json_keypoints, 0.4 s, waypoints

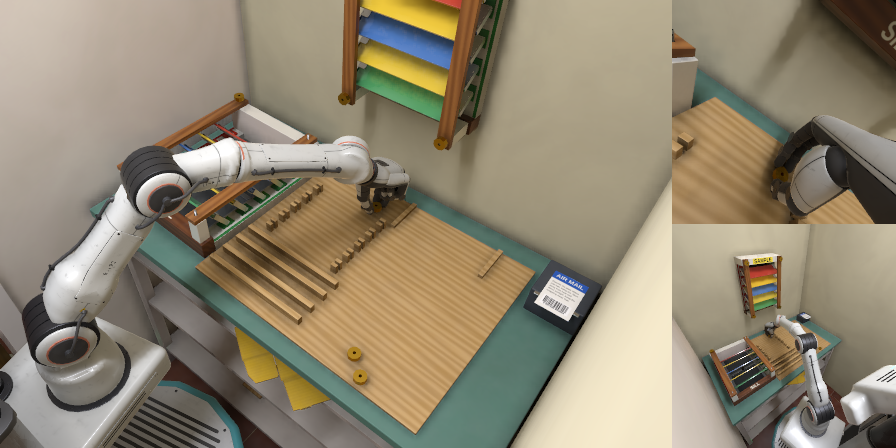R 737 -376 31, 5 -1 -100, 96 -26 5, 21, tips 22 47 175, 33 88 177, 9 90 177, -14 58 84, -30 58 76. Base. Camera -261 -710 1034, 64 28 -72, 42 -91 2
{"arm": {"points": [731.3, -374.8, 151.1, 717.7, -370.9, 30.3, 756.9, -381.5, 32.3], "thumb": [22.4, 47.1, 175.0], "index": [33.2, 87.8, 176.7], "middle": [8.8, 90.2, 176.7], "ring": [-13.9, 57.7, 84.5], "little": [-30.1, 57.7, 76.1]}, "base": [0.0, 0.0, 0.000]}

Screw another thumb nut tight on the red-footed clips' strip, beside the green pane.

{"arm": {"points": [730.8, -375.0, 151.9, 724.6, -373.2, 31.4, 749.0, -379.8, 32.7], "thumb": [22.2, 55.2, 173.0], "index": [33.2, 84.8, 176.8], "middle": [9.0, 84.2, 175.1], "ring": [-14.1, 58.8, 80.3], "little": [-30.0, 58.6, 73.1]}, "base": [0.1, 0.2, 0.000]}
